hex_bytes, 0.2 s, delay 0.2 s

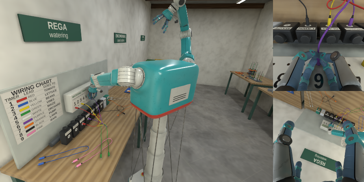R 173 -99 1195, -57 77 29, -60 -15 -78, 126, tips 0 -73 123, 72 0 123, 0 72 123, -72 0 123. L -409 567 1205, -19 98 5, 50 14 -85, 6, tips 0 6 121, 8 0 122, 0 -13 124, -13 0 124. Base. Camera 777, 2 36 93, 100 -5 0

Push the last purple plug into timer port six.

8008008008008008000008008008008008008008008008008008008007E67E880C800800800FFF800800800800800800800800800800800800800800800
